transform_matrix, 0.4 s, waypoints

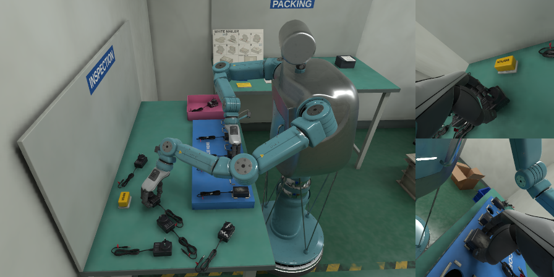R 330 40 59, 0 -1 -100, 0 100 -1, 34, tips 15 22 124, 21 71 125, 4 72 125. L 669 277 35, -1 0 -100, -66 -75 1, 33, tips 15 -23 124, 21 -71 125, 5 -72 125. Base. Camera 489 1033 838, -3 -82 -57, -100 4 0
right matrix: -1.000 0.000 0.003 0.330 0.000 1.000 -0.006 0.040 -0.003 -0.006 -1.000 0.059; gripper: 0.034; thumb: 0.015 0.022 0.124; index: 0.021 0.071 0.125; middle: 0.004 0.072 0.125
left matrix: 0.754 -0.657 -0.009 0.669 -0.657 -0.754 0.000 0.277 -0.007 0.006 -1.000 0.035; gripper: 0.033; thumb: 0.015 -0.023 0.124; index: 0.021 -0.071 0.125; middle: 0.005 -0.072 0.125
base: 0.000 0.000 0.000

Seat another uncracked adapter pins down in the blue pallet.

right matrix: -1.000 0.006 0.001 0.330 0.006 1.000 0.005 0.040 -0.001 0.005 -1.000 0.060; gripper: 0.040; thumb: 0.014 0.018 0.124; index: 0.021 0.074 0.126; middle: 0.004 0.076 0.125
left matrix: 0.730 -0.681 0.063 0.663 -0.675 -0.732 -0.095 0.263 0.111 0.027 -0.993 0.110; gripper: 0.019; thumb: 0.017 -0.050 0.116; index: 0.020 -0.052 0.120; middle: 0.005 -0.063 0.123
